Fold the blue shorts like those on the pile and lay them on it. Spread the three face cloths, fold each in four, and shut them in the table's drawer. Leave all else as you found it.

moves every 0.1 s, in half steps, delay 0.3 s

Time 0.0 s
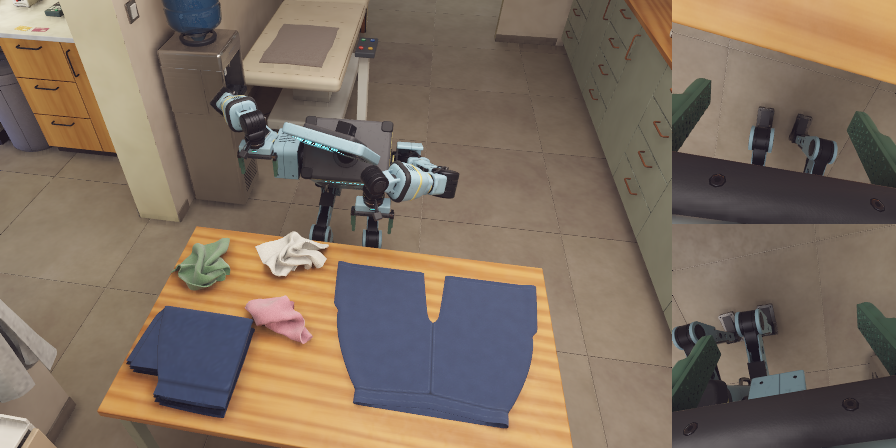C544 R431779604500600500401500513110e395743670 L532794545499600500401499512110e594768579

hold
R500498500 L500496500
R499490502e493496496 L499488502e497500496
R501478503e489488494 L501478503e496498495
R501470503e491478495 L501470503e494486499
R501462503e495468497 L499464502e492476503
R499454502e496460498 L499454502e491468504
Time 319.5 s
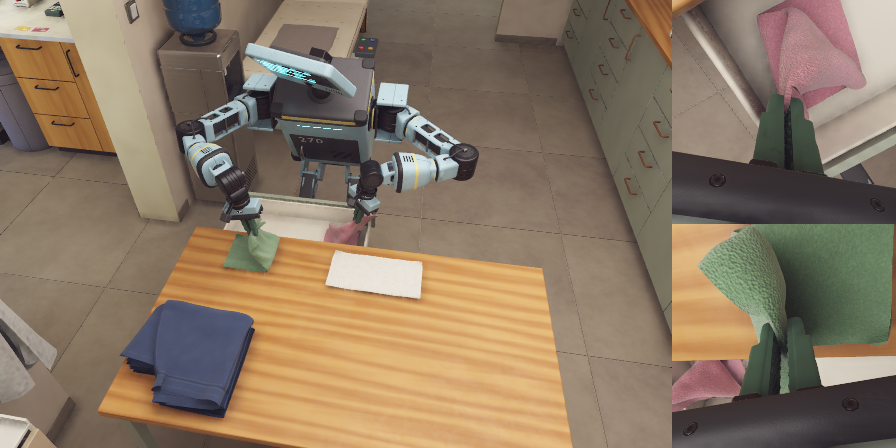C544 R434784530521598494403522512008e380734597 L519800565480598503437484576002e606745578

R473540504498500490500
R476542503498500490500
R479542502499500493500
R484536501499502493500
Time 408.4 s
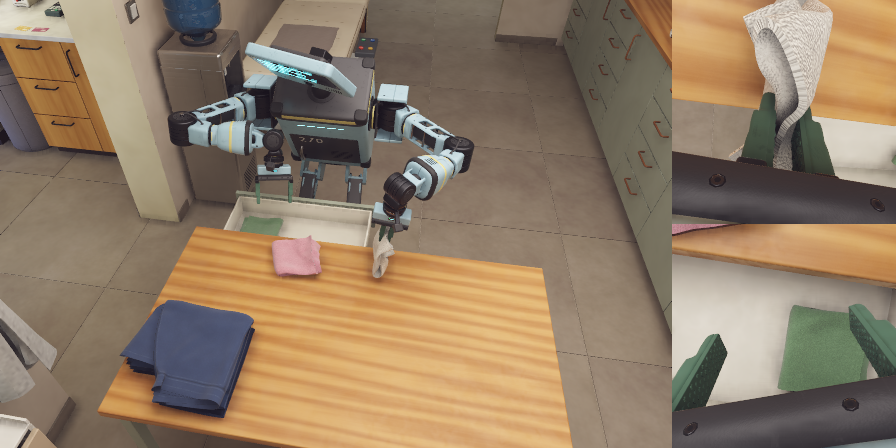C544 R447785572498589454403488481098e372729604 L540778518486599502402486516013e599734573

R456498502508496493500 L466498557
R457500505508496493500 L464498553500500500500
R456498507507496490500e465504554 L462500552
R455498508507496490500e467504559 L459500553
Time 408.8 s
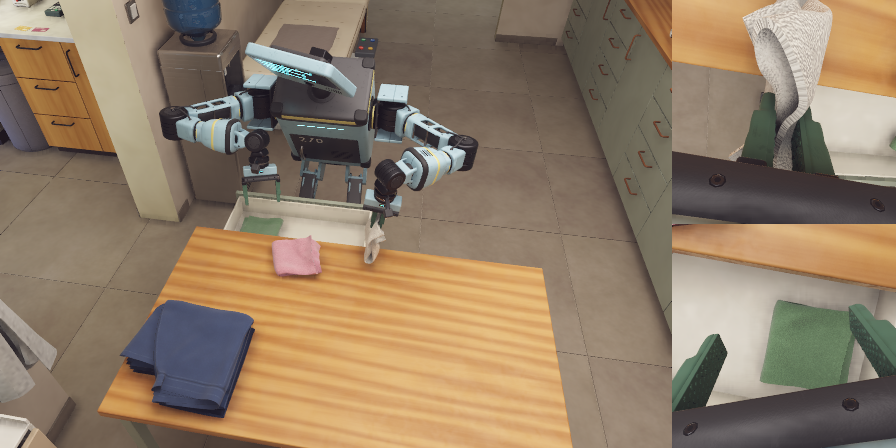C544 R438785571504592461403494477098e362731615 L534777532486599503402486516013e603734575

R455498508506494492500e471508557 L456500554
R453498507505494491500e474510559 L454502555
R452498509505494491500 L450502553501500503500
R454498510507494490500 L448500552e474488484
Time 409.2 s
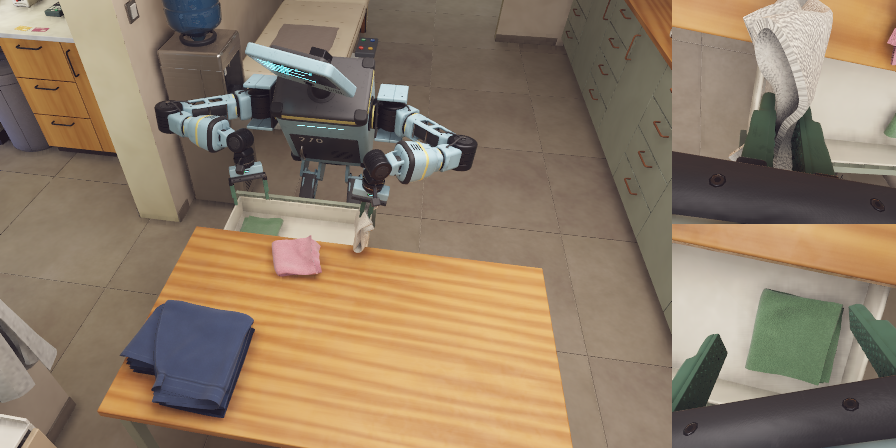C544 R427784572512594467404503474098e354733628 L524776546486599502402486516013e602733575

R455500508507494490500 L447502549
R457500509505494491500 L445502546
R460498508505496491500 L444502543501500503500
R464498508506496492500 L444502539
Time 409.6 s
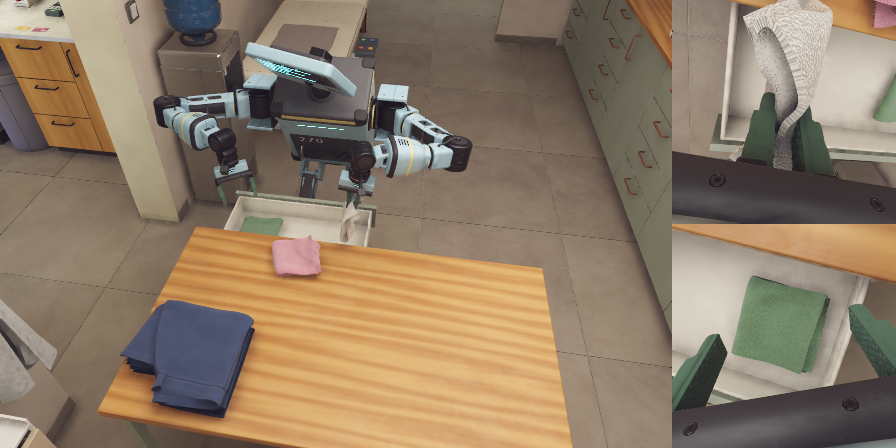C544 R417784574520594472406511469098e349735641 L513777558485599503403484516013e597732572

R469498507506494492500 L441504535
R474498507506494492500 L440504530499500502500e446490479
R477498506504496493500 L438504524500500504500e448492482
R479498505503498495500 L436504523501500507500e447498484
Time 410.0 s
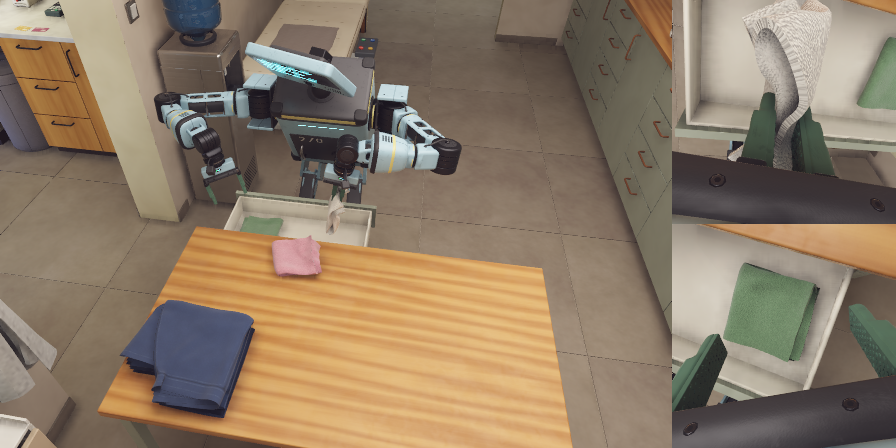C544 R408784576528593477408519466098e347737650 L501777567484599503403483516013e587731567

R482498504502498496500 L430508522503500508500
R484498505500498496500 L424512521502500510500
R482498504 L422514520502500510500
R484498505499500497500 L422516520502500510500
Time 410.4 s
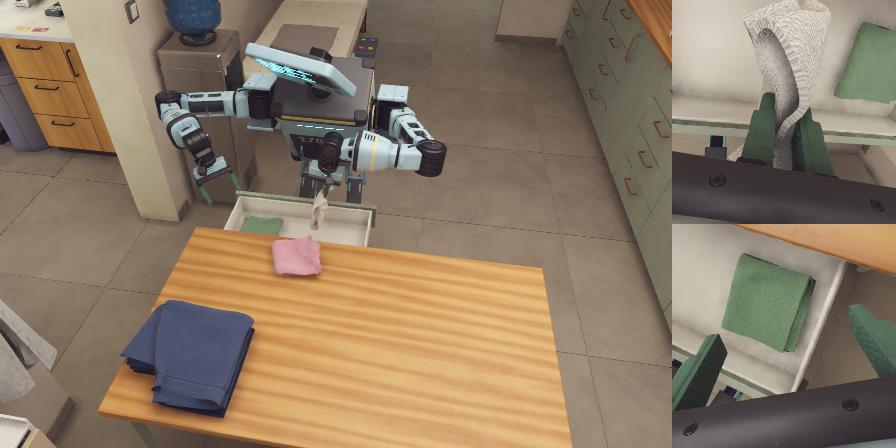C544 R404783577533592480410524464098e346738654 L489778572481598503403481516013e575730563

R487498504 L426520520502500510500
R489498503502498496500 L430524518501500512500
R491498504502498496500 L439526514501500512500e458514499
R494498503499500497500 L450528510502500510500e469516500
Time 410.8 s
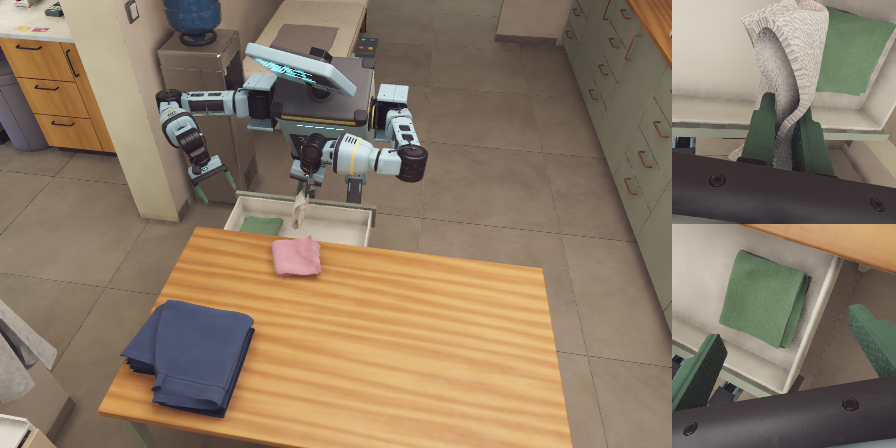C544 R400783579535591481411527464098e346738658 L469782577474597505405474516013e561732560

R497498501499500497500 L461532507501500512500
L469540507501500512500
L476552503501500512500
L481562502501500512500
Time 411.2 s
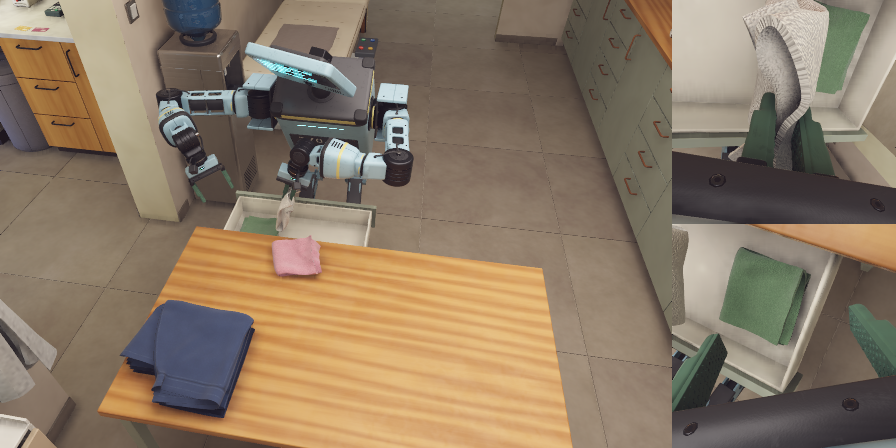C544 R398782579538591481412529463098e346738660 L457788580468594506407467516013e550736559

L488556501502500510500
L495542502503500508500
L497522501
L500506500
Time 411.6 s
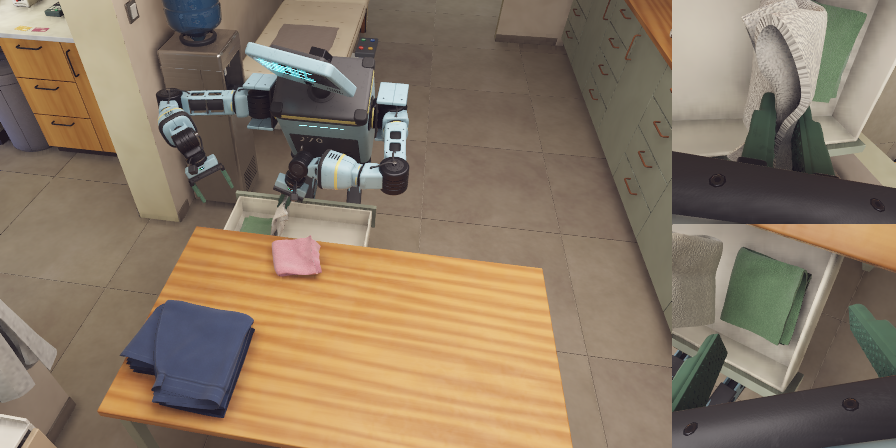C544 R398782579538591481412529463098e346738660 L452798581462592507409461515013e548745559

L500500500499500502500
hold
hold
hold
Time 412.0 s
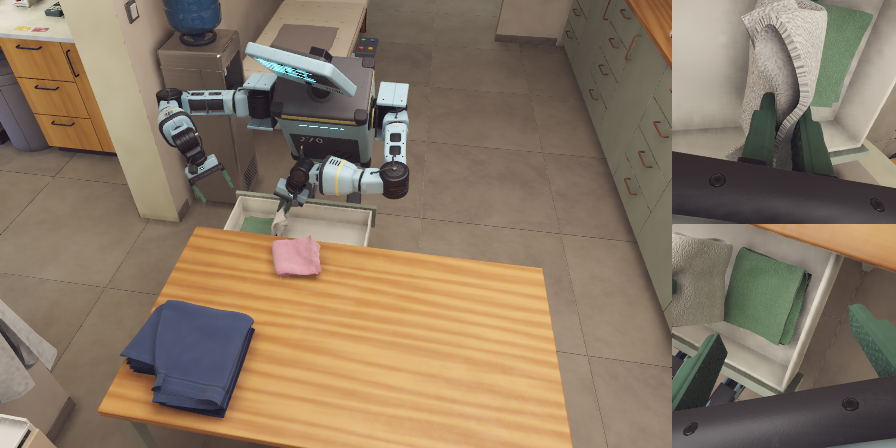C544 R398782579538591481412529463098e346738660 L452804581459591508410458515013e549749560

hold
hold
hold
hold
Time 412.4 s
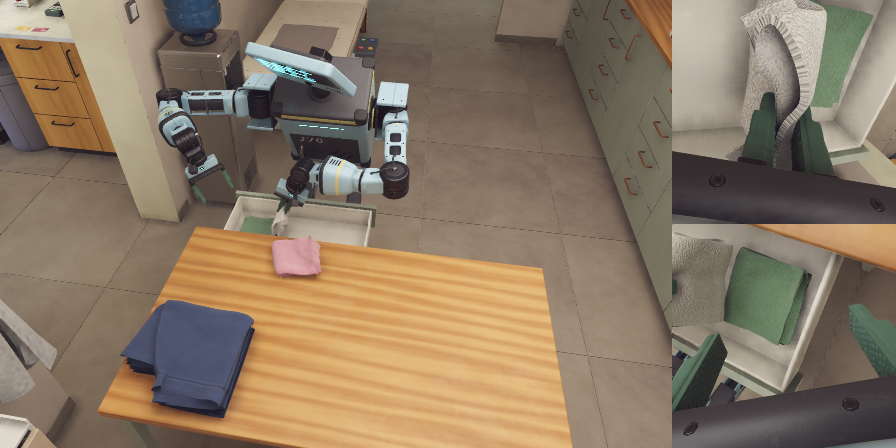C544 R398782579538591481412529463098e346738660 L452804581459591507411458515013e549750560

hold
hold
hold
L504508500
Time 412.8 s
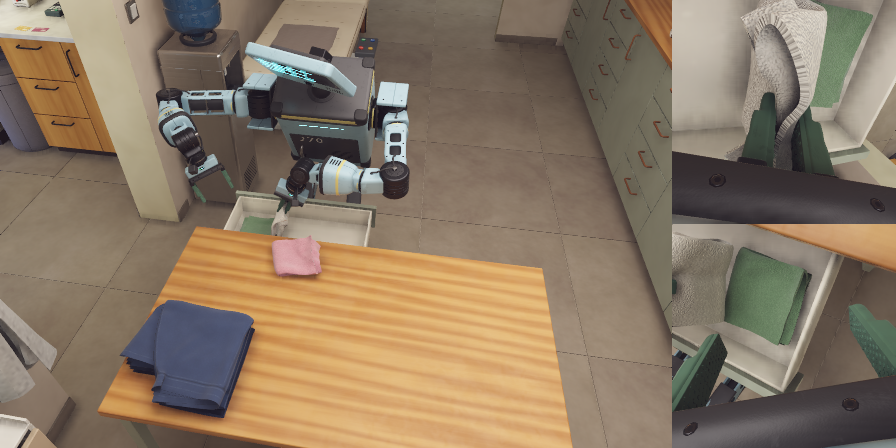C544 R398782579538591481412529463098e346738660 L452804581459591507411458515013e549750560

L510516498
L514526498
L517532498
L520536497
L521536498500500500500
L521536498499500497500
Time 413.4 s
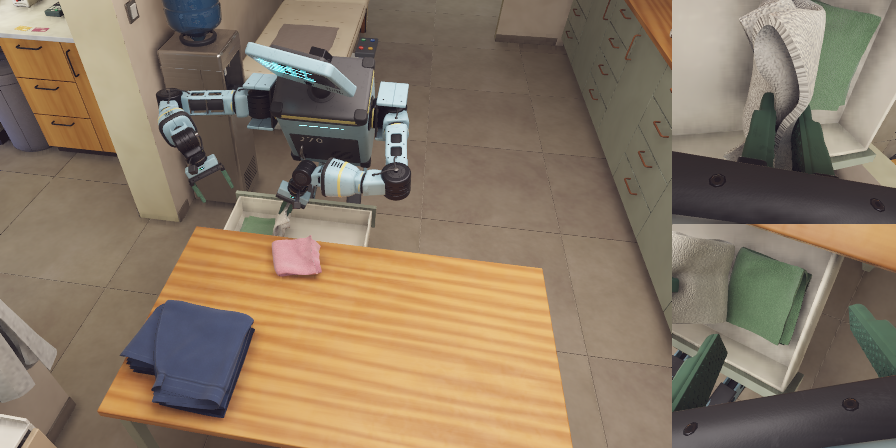C544 R398782579538591481412529463098e346738660 L453807581459591507411458515013e551751560

L522534496
L526532493500500496500
L532530494499500493500
L534526495498500490500
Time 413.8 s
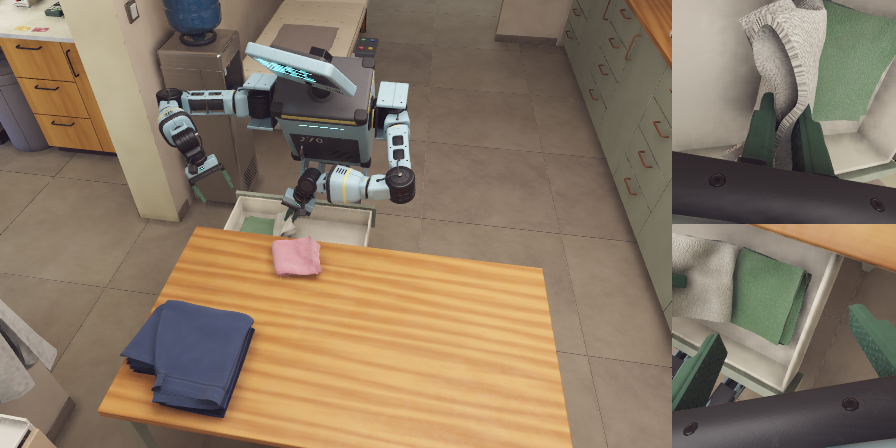C544 R398782579538591481412529463098e346738660 L458815581460591507410459515013e555756561

L537526494498500490500e512496499
L538526492497500487500
L539524493498500486500
L530526495498500483500
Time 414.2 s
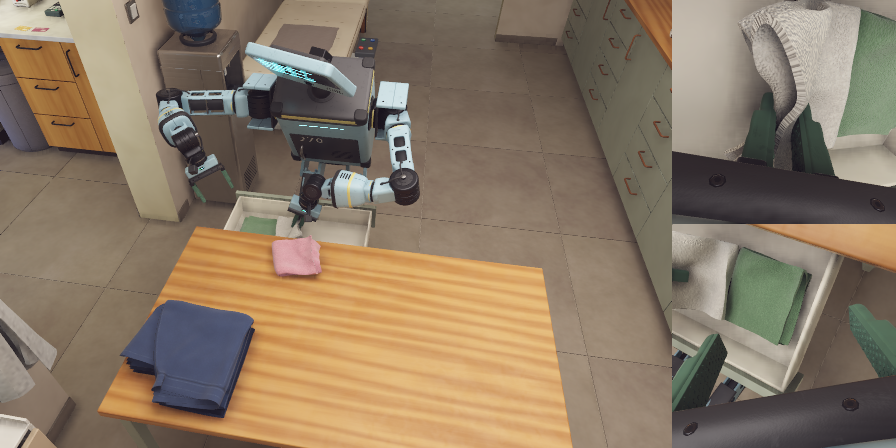C544 R398782579538591481412529463098e346738660 L464821579463593506408463515013e559758561

L518532496497500480500
L505530498496500482500
L500522500497500485500
L500512500
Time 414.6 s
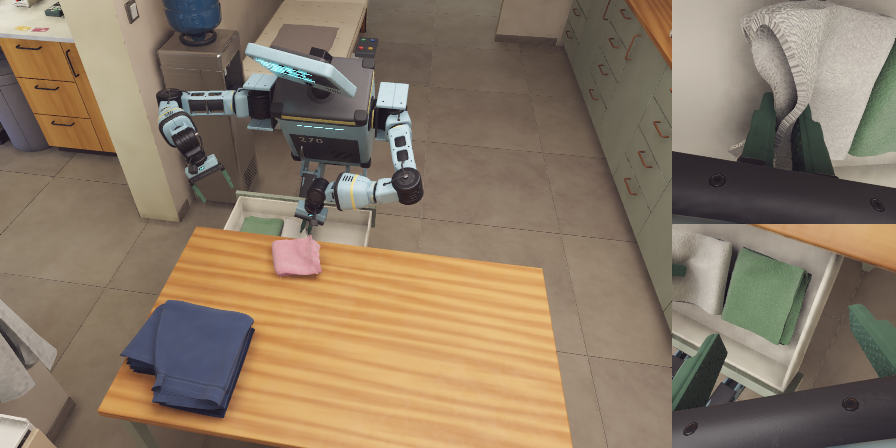C544 R398782579538591481412529463098e346739660 L472828578474596505405474516013e560757561

hold
R500500500 L500502500
hold
hold
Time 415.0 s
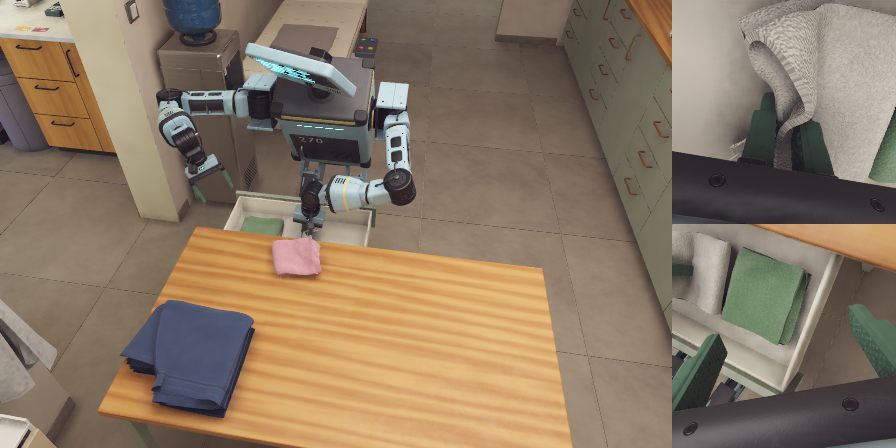C544 R398782579538591481412529463098e346739660 L473832578484599503403484517013e554758561

L503502499
L504502500501500498510
L507502499501498498504
L510502498499498497507
L510500498
L510500498500500500514
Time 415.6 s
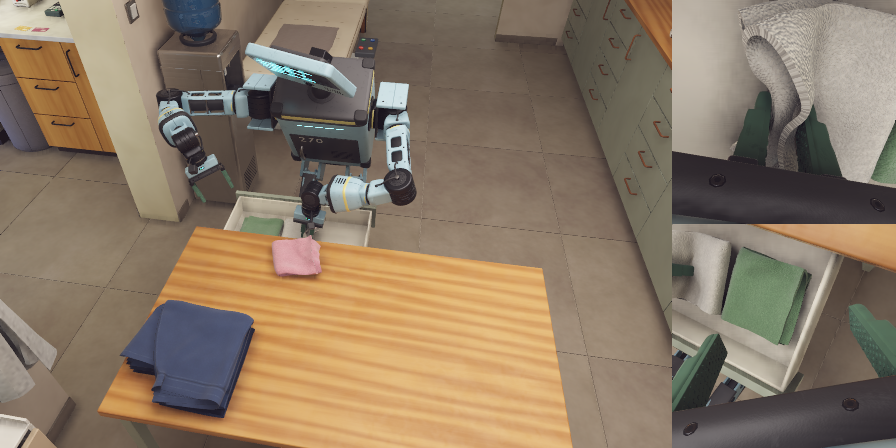C544 R398782579538591481412529463098e346739660 L474833578484599503403484517020e555758561

L510500498
L510500498501502498511
L510500498
L510500498499500497511
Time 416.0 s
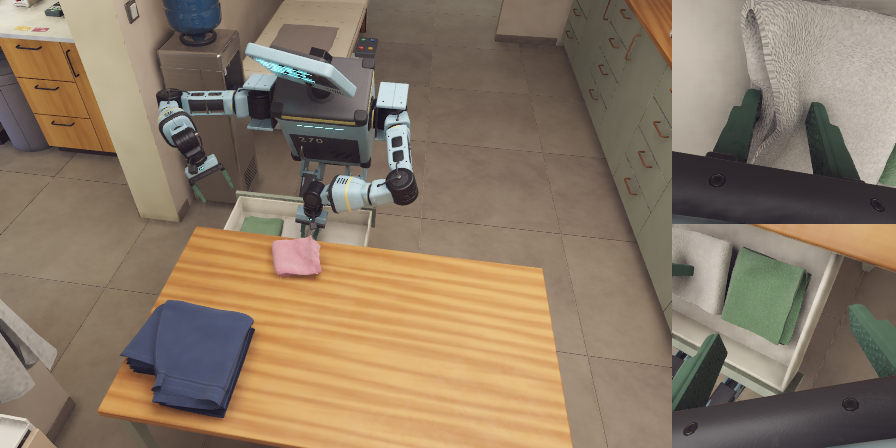C544 R398782579538591481412529463098e346739660 L476833577485599503402485516038e556757561

L510500498
L510500498500500500511
L510500498500500500500
L510500498499500497505
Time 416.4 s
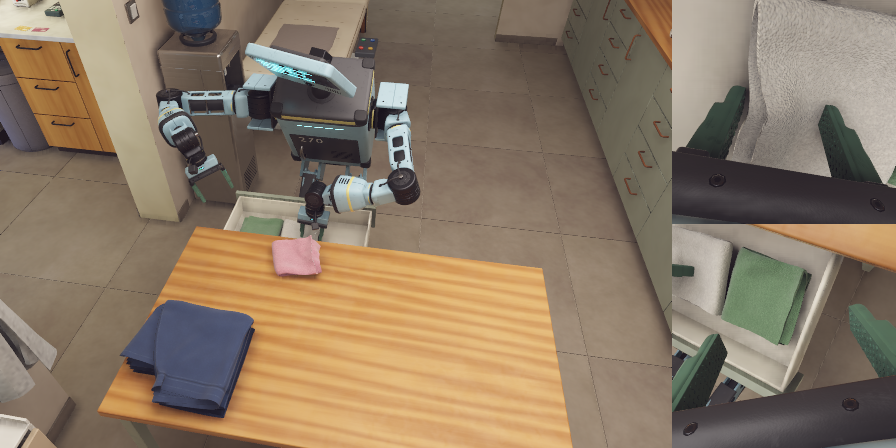C544 R398782579538591481412529463098e346739660 L478833577487599503402486517060e558757561

L508500497
L505500498
hold
L502500501
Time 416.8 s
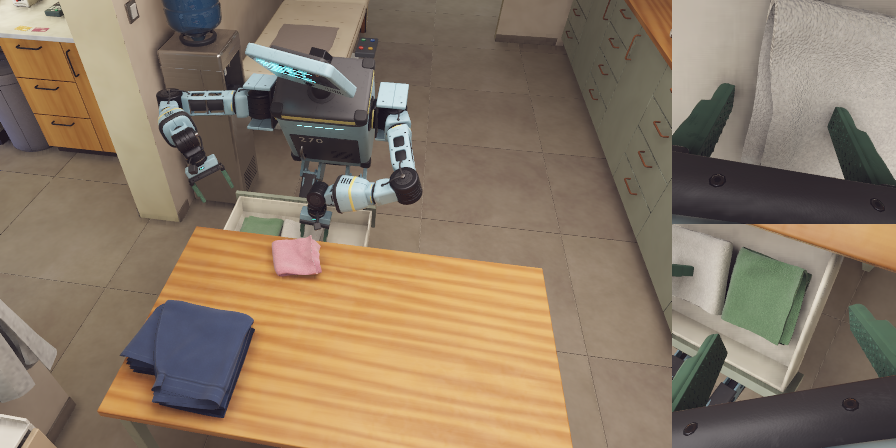C544 R398782579538591481412529463098e346739660 L480833577488599502402487517076e559756561

hold
hold
L500484500
L500466500
L500446500
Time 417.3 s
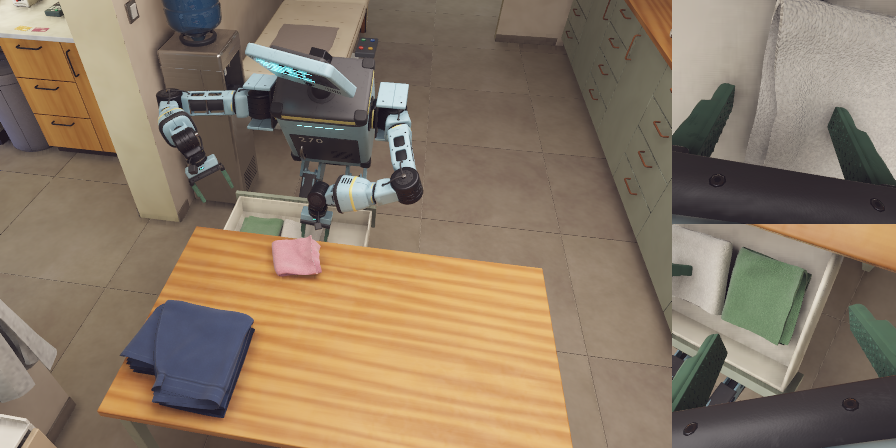C544 R398782579538591481412529463098e346739660 L481833577488599502402488517076e560756561

L500432500
L500426500e507452495
L501424498e506450497
L504424493502500501500e512454499
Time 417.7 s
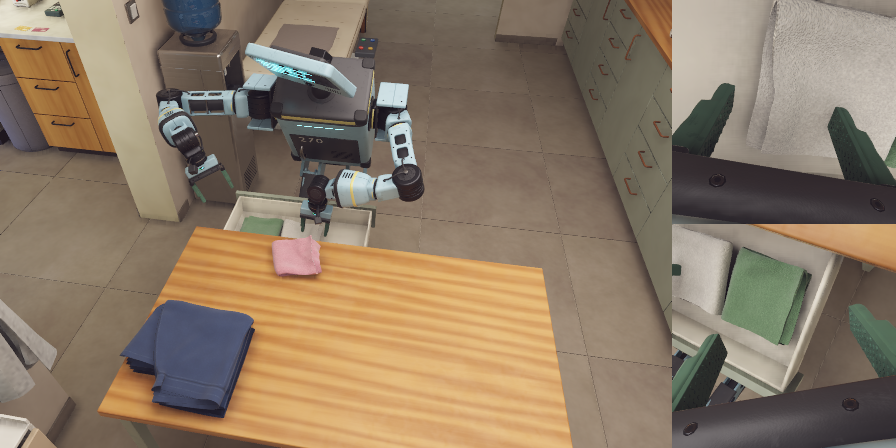C544 R398782579538591481412529463098e346739660 L481824577488599502402488517076e561752560

L507424490
L509426487501500503500
L509430482
L513436475500498500500
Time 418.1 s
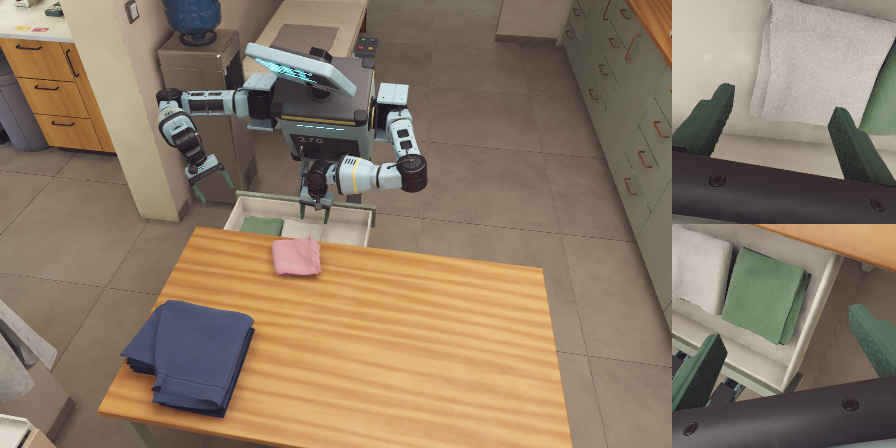C544 R398782579538591481412529463098e346739660 L482807575487599502402487517076e563742560

L514440469500496500500
L518446457502496501500
L519450449502496501500
L518464456500496500500
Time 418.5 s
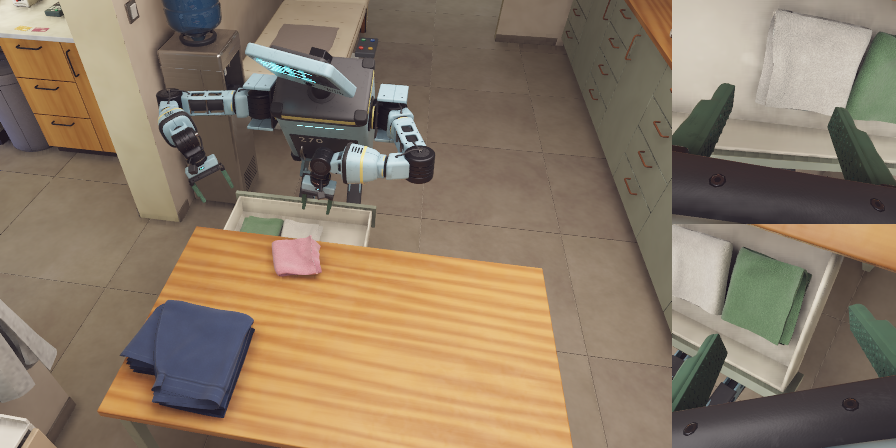C544 R398782579538591481412529463098e346739660 L484793572486599502402486516076e567734560

L513476466
L507488481
hold
hold
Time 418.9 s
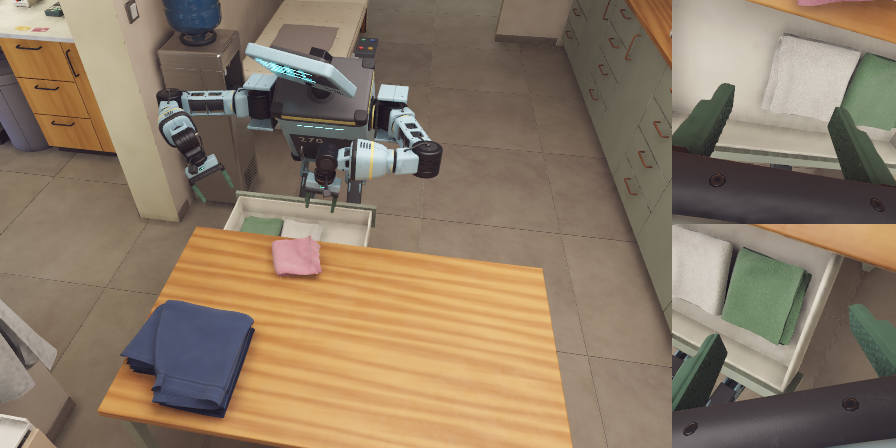C544 R398782579538591481412529463098e346739660 L488782561486599502402486513076e572730562

hold
L509500487501498503500e516498504
L520500470502496510500e536502509
L531500453501494516500e553516514
L537500442502494519497e559526517
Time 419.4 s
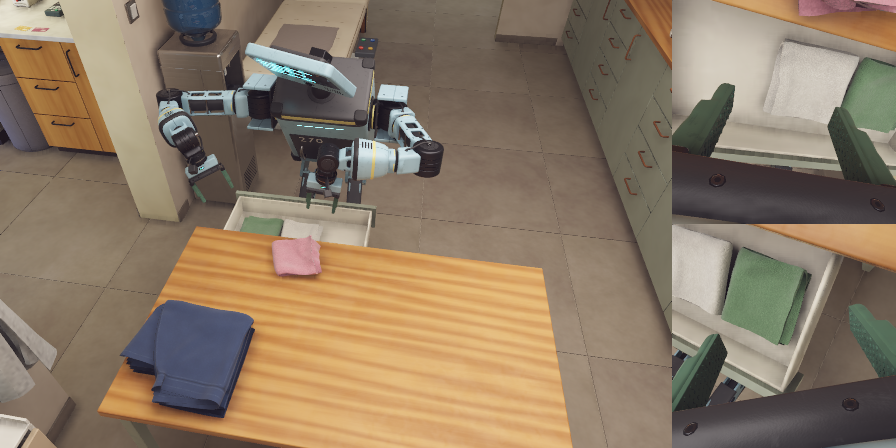C544 R398782579538591481412529463098e346739660 L489781559486599502402486513076e573730562

L536500435503494520500e552522518
L529502434502492521500e545524517
Re500498500 L522508435501492523500e537530515
L519512433501492525500
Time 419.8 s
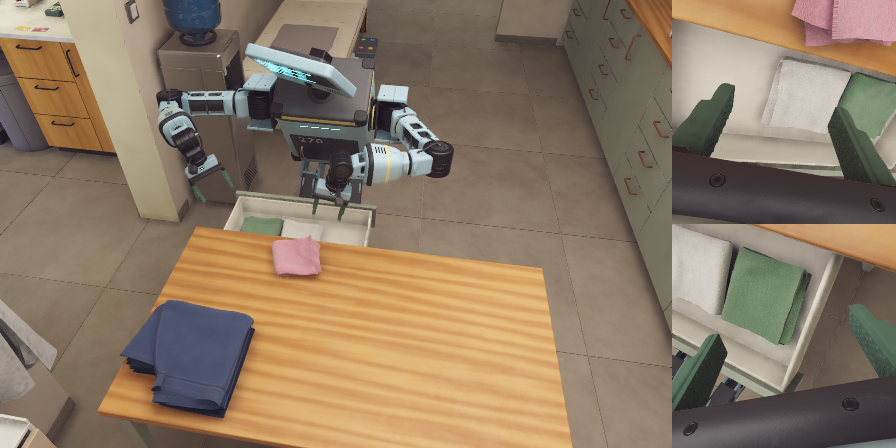C544 R398782579538591481412529463098e346739660 L495781550475597502403475509073e583733565

L513520430499492529500
L511532436500494527497
L507528447500494522500
L502522461501496516500
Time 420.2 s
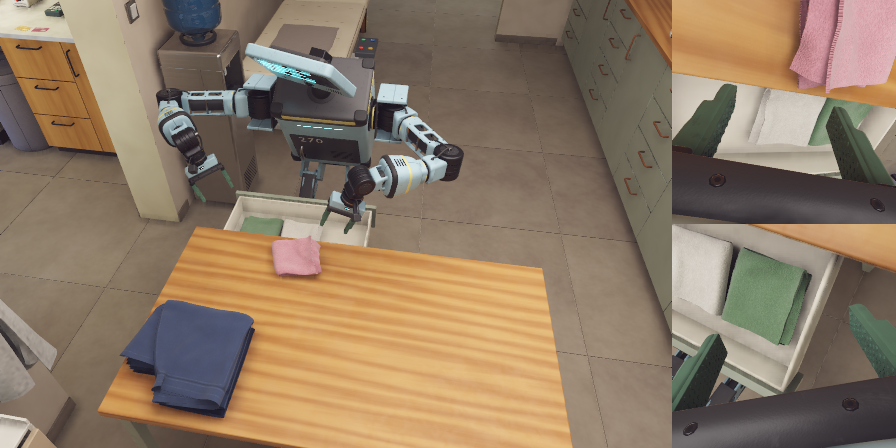C544 R398782579538591481412529463098e346738660 L499782537461592502408461504073e591738568

L499512479500498509500
L498502495
hold
hold
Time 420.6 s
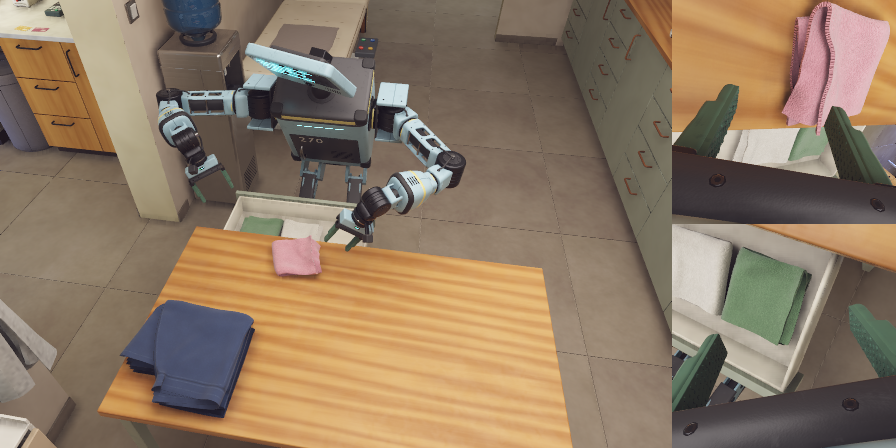C544 R398782579538591481412529463098e346738660 L502789523444583500417444499070e594747570

L492508498499500506497
L485516494500500513492
L476522494501500521500
L467526494500502527494
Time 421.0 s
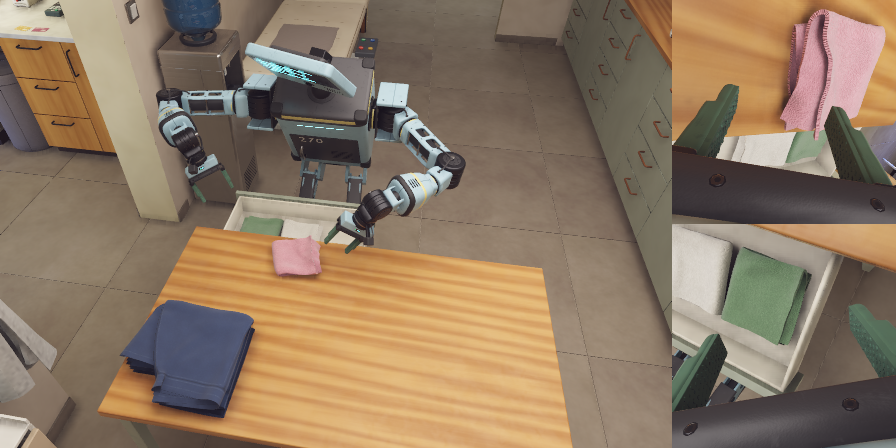C544 R398782579538591481412529463098e346738660 L502789523442582500418442499070e594747570

L463524494499502529500
L462520496499502529500
L460514499501502525500
L459514501500500518500e483524498
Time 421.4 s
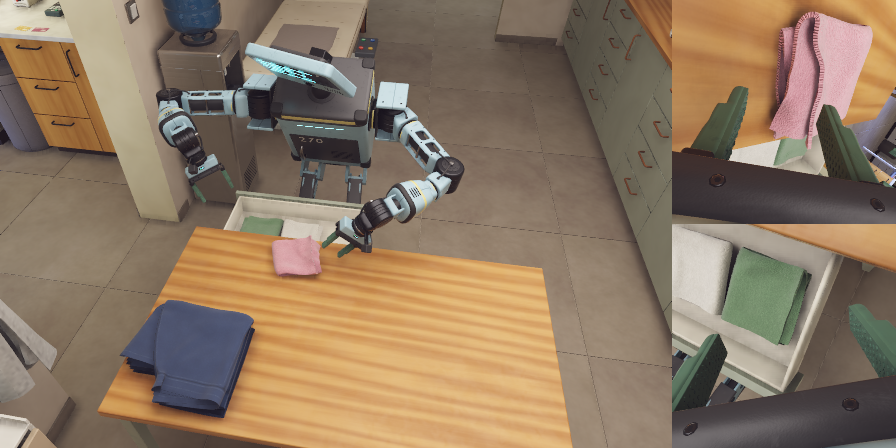C544 R398782579538591481412529463098e346738660 L498793522433574500426433499056e593754570

L465510502501500512500
L477504501500500509500
L487502503
hold
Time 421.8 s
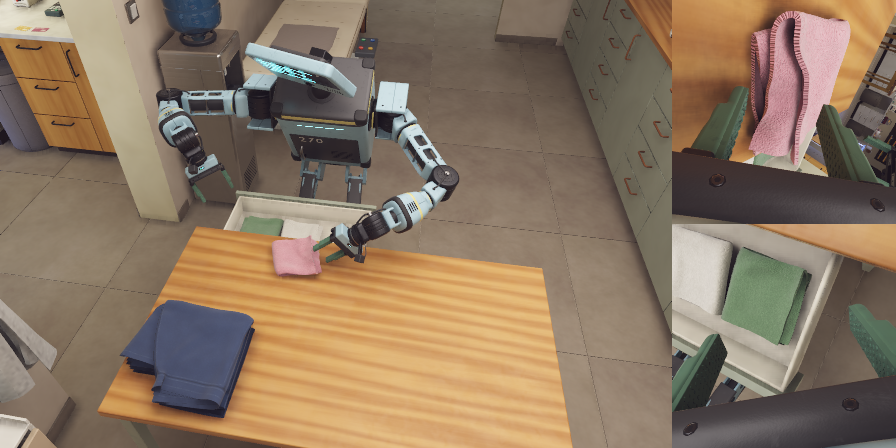C544 R398782579538591481412529463098e346738660 L489797521420560501440420500056e590762571

hold
hold
L494498499
L489498499501500498500
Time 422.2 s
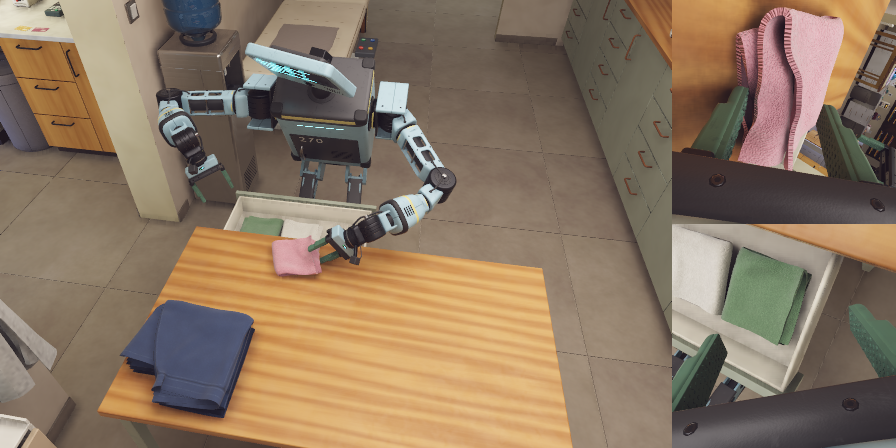C544 R398782579538591481412529463098e346738660 L484798521417556500444417500056e588764570

L482498500
L478496500499500497500
L475494501500500496500
L475494501
L479496501499500497500
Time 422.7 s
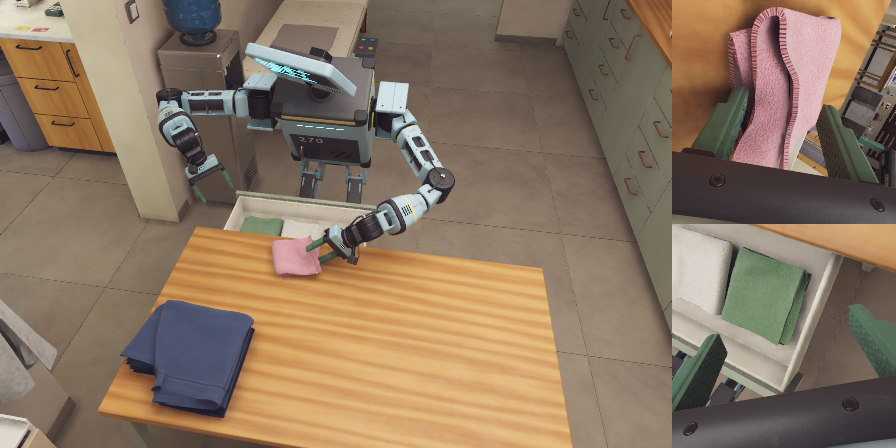C544 R398782579538591481412529463098e346738660 L483797521417556501444417500056e587763569

L487498500
L494498499
L497500501
hold
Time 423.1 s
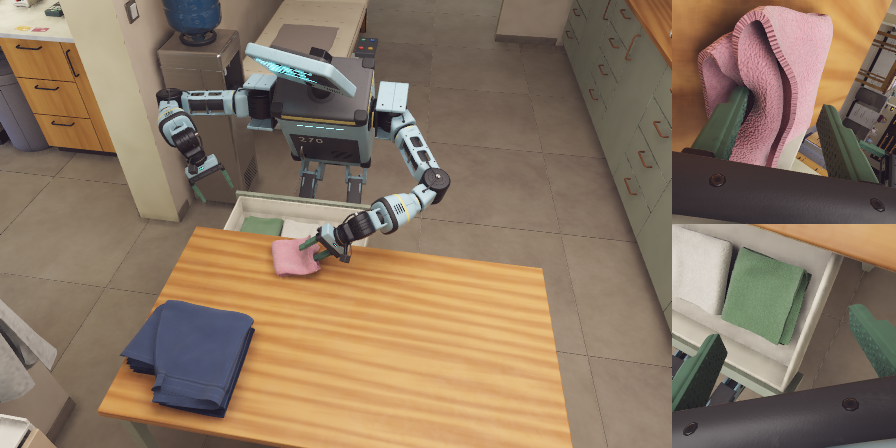C544 R398782579538591481412529463098e346738660 L477796521419558501442419500056e583762567

hold
L496502500500500487500
L494502499500500473497
L492502498500500469500
L496506500500498469497
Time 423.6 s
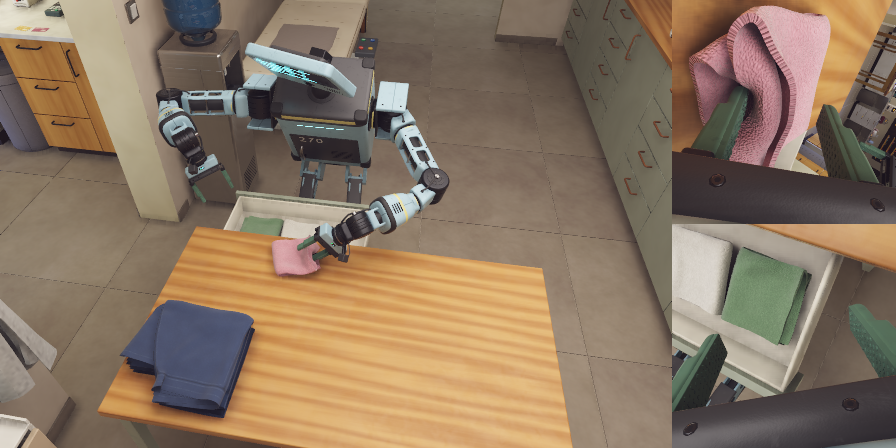C544 R398782579538591481412529463098e346738660 L476796521419559500441419500056e582762567

L498504499499498470500
L498504499499500475494
L500504500500500482500
L500504500499500488500
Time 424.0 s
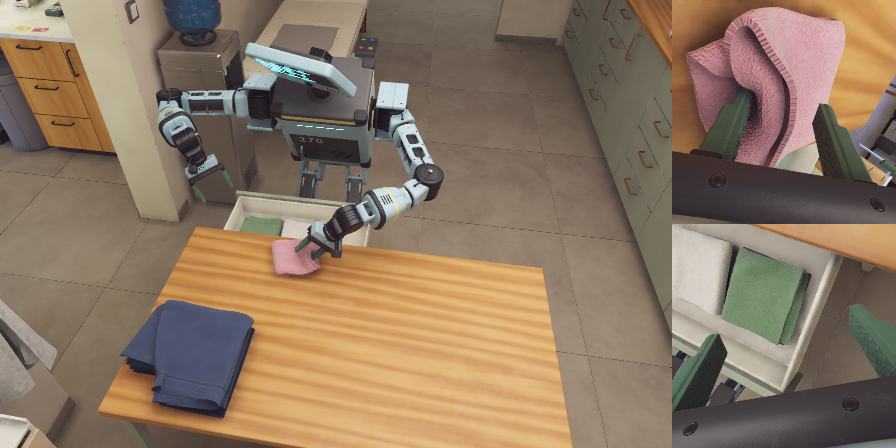C544 R398782579538591481412529463098e346738660 L475797521431573501427431500050e575754563

hold
hold
hold
L500500500500500500494
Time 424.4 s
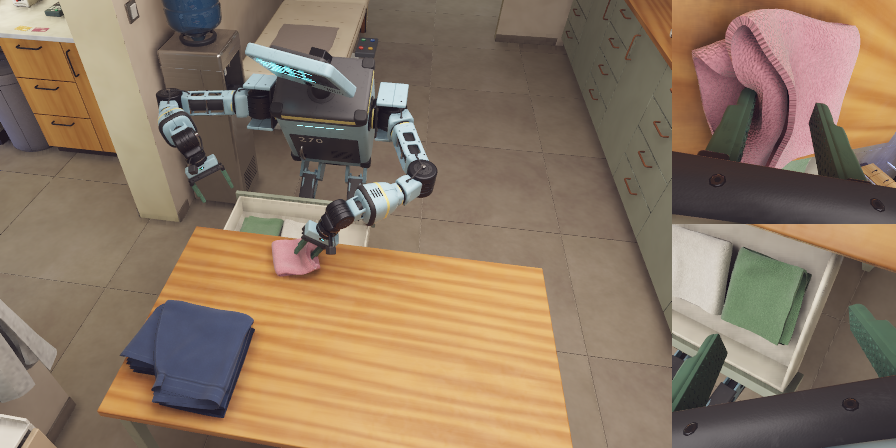C544 R398782579538591481412529463098e346738660 L474798521445583500417445500044e570749561

hold
hold
hold
L502500501500500500494
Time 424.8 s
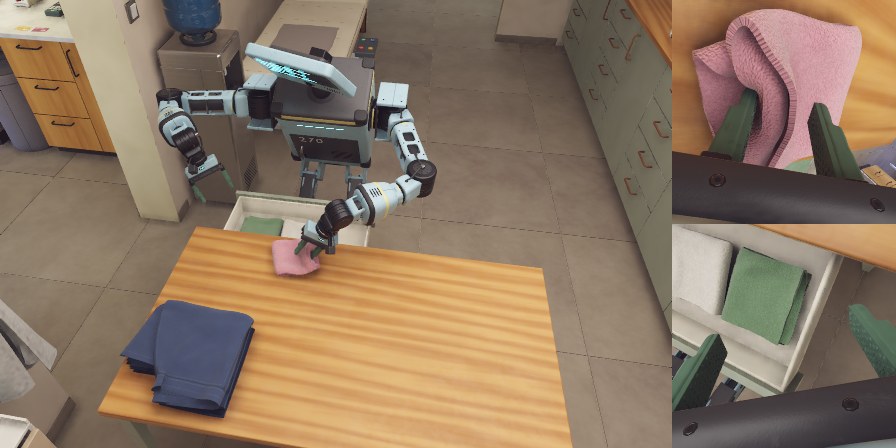C544 R398782579538591481412529463098e346738660 L474798521445584500416445500038e570749561

L502502501
hold
hold
L500500500500500500494
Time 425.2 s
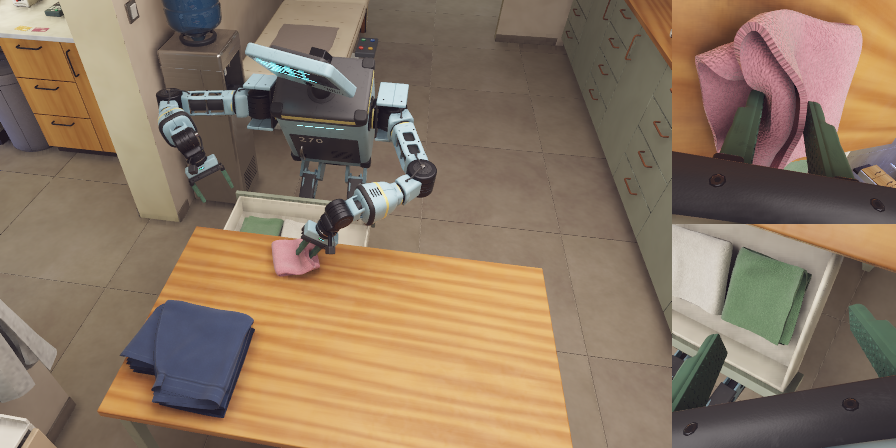C544 R398782579538591481412529463098e346738660 L474798521445584500416445500032e570749561

hold
hold
hold
L501502498500500500494
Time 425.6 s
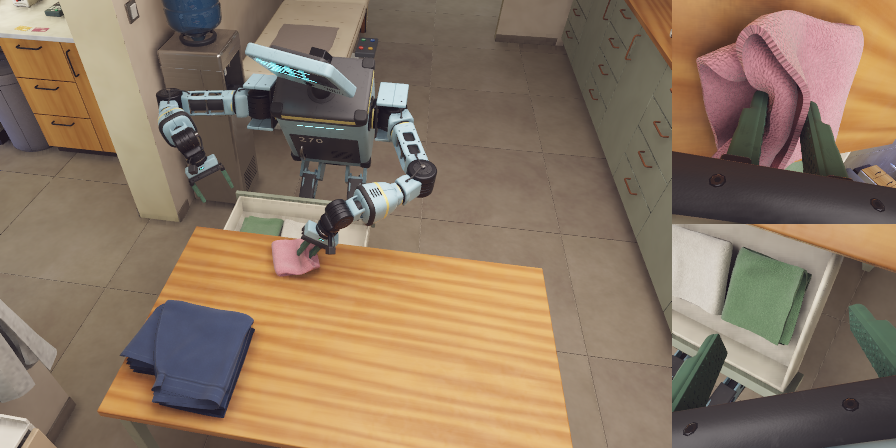C544 R398782579538591481412529463098e346738660 L475798521445584500416445500026e570749561

hold
L502502501500500500492
hold
hold
L500502500500500500493
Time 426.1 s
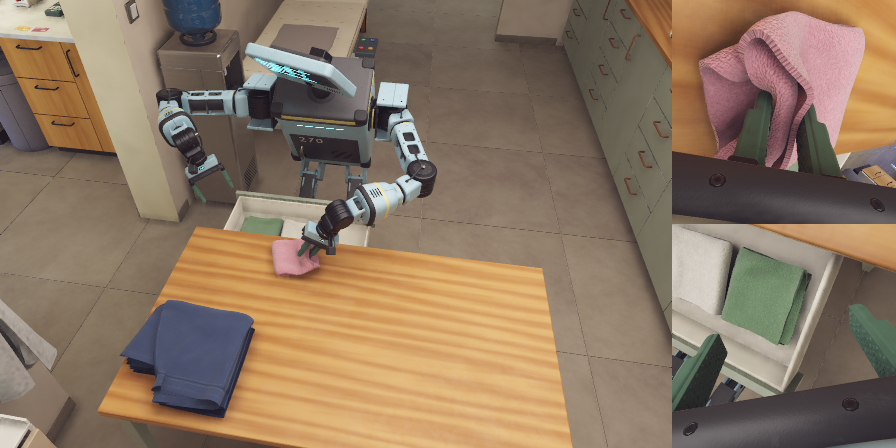C544 R398782579538591481412529463098e346738660 L475799521445584500416445500015e570749561

L502502501500500500493
L503502499500500500494
L501500498500500500494
L500500500500500500495
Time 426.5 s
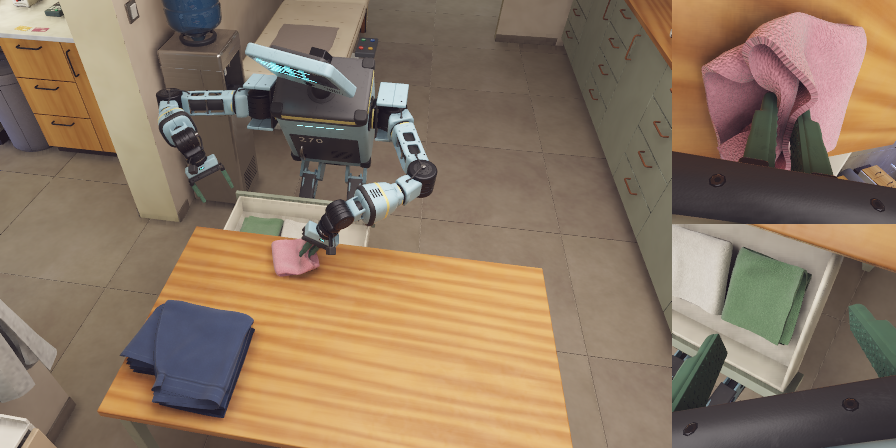C544 R398782579538591481412529463098e346738660 L475799521445584500416445500011e570749561

L499500502500500500495
L500500500500500500495
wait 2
L496488500500500496500
L490474502500502491500e477470493
L487458500501502485500
